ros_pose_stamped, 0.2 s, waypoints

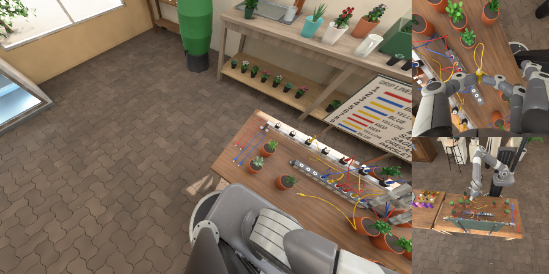R 434 -364 301, -22 -14 -97, -82 56 10, 6, tips 0 -17 159, 30 95 176, 0 12 161, -30 95 176. Base. Head 35 61. Camera -6 194 858, 40 28 -87, 57 -82 0
pose: {position: {x: 0.4344, y: -0.3644, z: 0.3011}, orientation: {x: 0.470, y: -0.873, z: 0.010, w: 0.129}}
gripper: {position: 0.0057}
thumb: {thumb_x: 0.0000, thumb_y: -0.0173, thumb_z: 0.1589}
index: {index_x: 0.0303, index_y: 0.0949, index_z: 0.1761}
middle: {middle_x: 0.0000, middle_y: 0.0117, middle_z: 0.1609}
ring: {ring_x: -0.0303, ring_y: 0.0948, ring_z: 0.1759}
base: {forward: 0.0000, left: 0.0000, turn_left: 0.000}
head: {pan: 0.612, tilt: 1.061}

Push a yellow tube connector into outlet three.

pose: {position: {x: 0.4087, y: -0.3696, z: 0.2628}, orientation: {x: 0.429, y: -0.899, z: -0.024, w: 0.080}}
gripper: {position: 0.0000}
thumb: {thumb_x: 0.0000, thumb_y: -0.0013, thumb_z: 0.1487}
index: {index_x: 0.0303, index_y: 0.0948, index_z: 0.1762}
middle: {middle_x: 0.0000, middle_y: -0.0122, middle_z: 0.1439}
base: {forward: 0.0000, left: 0.0000, turn_left: -0.001}
